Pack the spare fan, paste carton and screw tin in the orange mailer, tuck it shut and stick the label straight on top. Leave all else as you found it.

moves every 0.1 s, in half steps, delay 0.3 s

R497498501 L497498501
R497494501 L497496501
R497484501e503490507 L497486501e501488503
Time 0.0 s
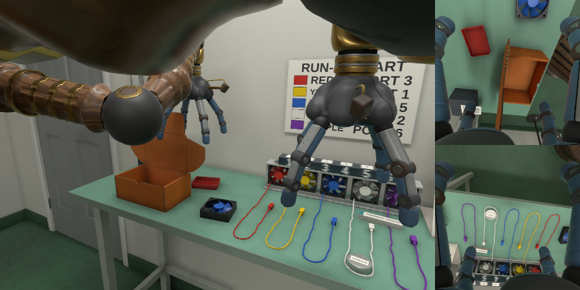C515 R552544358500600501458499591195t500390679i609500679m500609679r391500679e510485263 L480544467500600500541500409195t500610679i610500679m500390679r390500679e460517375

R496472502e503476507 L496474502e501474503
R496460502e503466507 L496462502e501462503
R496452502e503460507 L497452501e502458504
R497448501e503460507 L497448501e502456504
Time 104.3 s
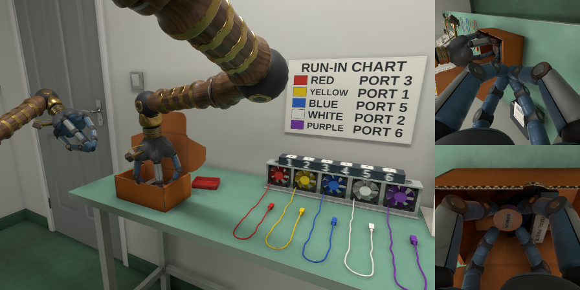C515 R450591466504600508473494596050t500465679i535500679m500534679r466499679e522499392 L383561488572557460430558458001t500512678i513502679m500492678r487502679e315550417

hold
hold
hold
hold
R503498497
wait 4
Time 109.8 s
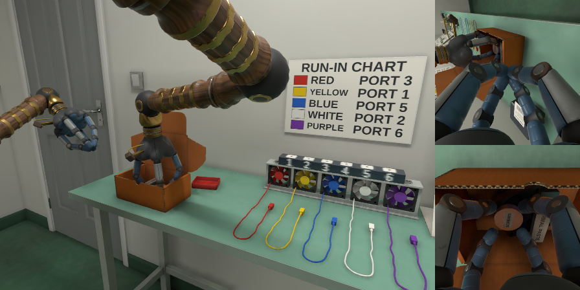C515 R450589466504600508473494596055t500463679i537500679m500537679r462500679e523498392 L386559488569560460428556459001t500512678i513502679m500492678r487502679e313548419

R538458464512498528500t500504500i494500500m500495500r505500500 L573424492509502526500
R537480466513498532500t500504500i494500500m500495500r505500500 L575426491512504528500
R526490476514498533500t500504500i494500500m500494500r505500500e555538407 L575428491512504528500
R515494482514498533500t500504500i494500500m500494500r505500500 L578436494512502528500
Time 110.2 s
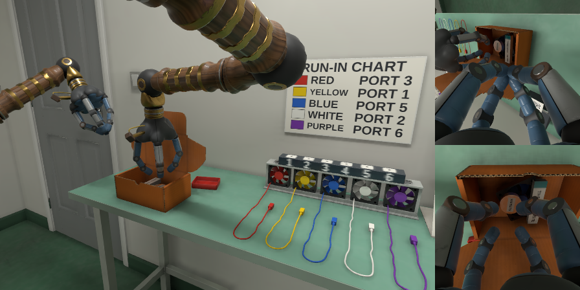C515 R451575463500599510473490596046t500467679i533500679m500533679r467500679e532493386 L398545487555575464417543464001t500512678i513502679m500492678r487502679e307533436

R509494484514498533500t500504500i494500500m500494500r505500500 L583446497512502528500
R508496487514498533500t500504501i494500500m500494500r505500500 L590456497510504530500
R510498486514498533500t500504500i494500499m500494499r505500499 L596466497510504530500e607410571
R510500486514500533500t500505500i493500499m500494499r505500500 L601478499512502530500e615414558
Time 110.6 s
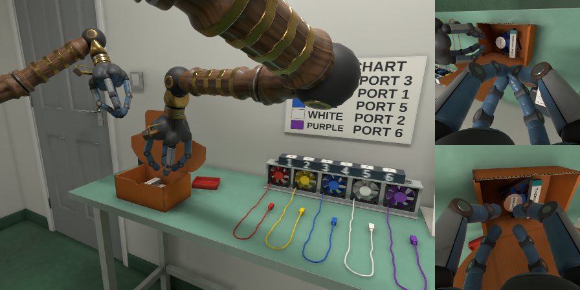C515 R457570458477595520476474593035t500472679i526500679m500527679r472500679e546501365 L414530486536588470409526469001t500512678i513502679m500492678r487502679e317515456

R508500487515500533500t500506500i494500500m500494500r505500500 L599484500512502530500e622422543
R509500482515498531500t500505500i495500500m500495500r505500500 L599488500512502528500
R509504478515498531500t500505500i494500500m500495500r505500500 L592492502513502525500
R512516466514498533500t500506500i494500500m500494500r505500500 L555494500510502516500e578454507
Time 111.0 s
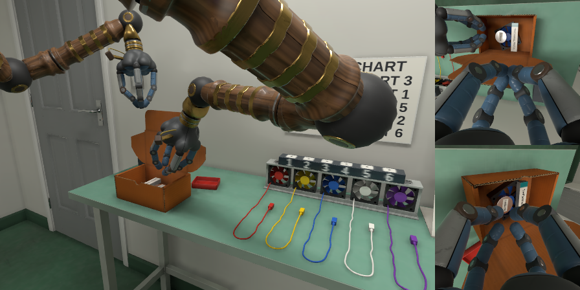C515 R458569456452582530484458589021t500478679i517500679m500519679r479500679e549513347 L437522487510597477404504473001t500512678i513502679m500492678r487502679e339496471

R513522458513498532500t500505500i494500500m500495500r505500500 L516496499
R505514471508500518500t500506499i494500499m500494499r506500499
Rt500506499m501493498r506500499
R496500499t500507499m501494498r507500499
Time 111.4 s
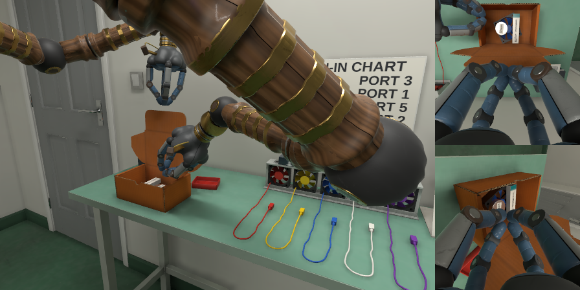C515 R461570451433564538495446584008t500485679i511500680m500513680r485500679e545526327 L455520487491598484404487474001t500512678i513502679m500492678r487502679e364482475

Rt500505499m501496498r505500499
Rt500506496i490500495m500490495r508500496 L499500498
Rt500507496m500489495r508500495
hold
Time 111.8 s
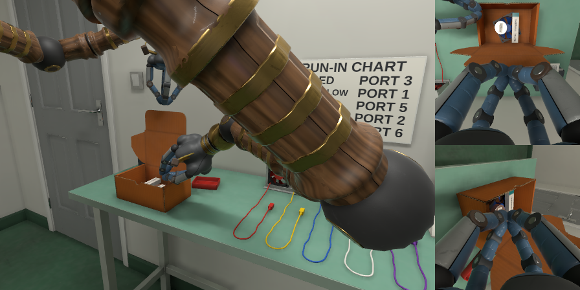C515 R461571448429557540500442581004t500488680i511500681m499512681r487500680e542531319 L454520487492599485404488474001t500512678i513502679m500492678r487502679e363482476

L497498497
Rt500506497i491500495 L497500497
hold
Ri491499495m500491495
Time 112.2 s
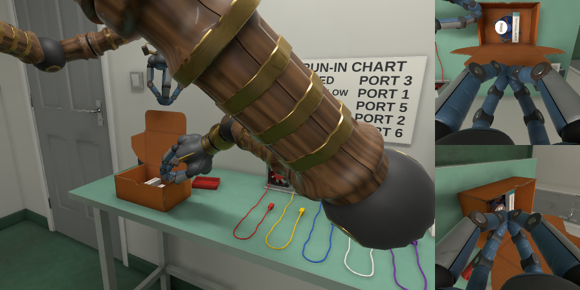C515 R462572448429557540499442582002t500489680i510500681m500511681r488500680e542531320 L455520487492599485404488474001t500512678i513502679m500492678r487502679e363482476

Ri492499495m499491495
hold
Rt500505496r507500496
hold
Rm499492495
Rr507500496
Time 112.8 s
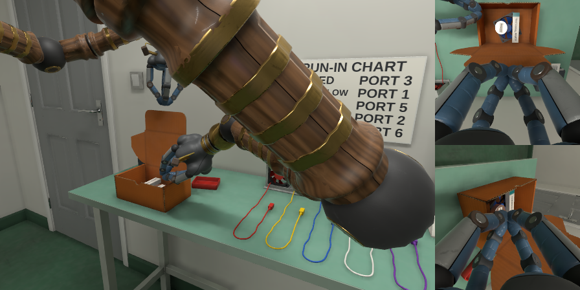C515 R461572448429557540499442582002t500488680i510500681m499511681r488499680e542531320 L454520487492599485404488474001t500512678i513502679m500492678r487502679e363482476

hold
Rt500505497i493500496
Ri493501496r507499496
Rm498493496
hold
Ri494500496r506500497
hold
Rr506499497
Rt500504497
Rm499493496
Ri494501496
Ri494501497
hold
hold
Rt500501499i499500499m499499499r503499499
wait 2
Rt500502499
Ri498501499
Rm499497499
Rt500500498i498501498m499497497r504500497
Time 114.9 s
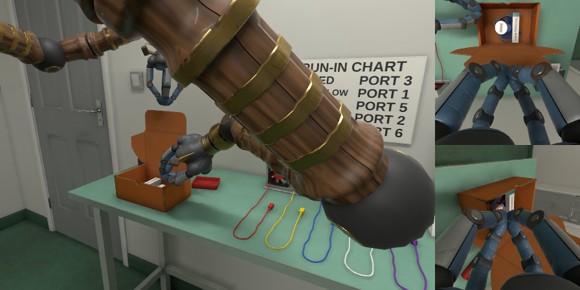C515 R461572448429557540499442582006t500486679i511500680m498512680r488498680e542531320 L454520487492599485404488474001t500512678i513502679m500492678r487502679e363482476

Ri496501497m499496496r505500496
Rt500501498
hold
Rr504500498
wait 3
R500514500e500502506 L496514495e497492503
R503526501e496506506 L496528493e489484506
R500524500e493508504 L496526493e489486504
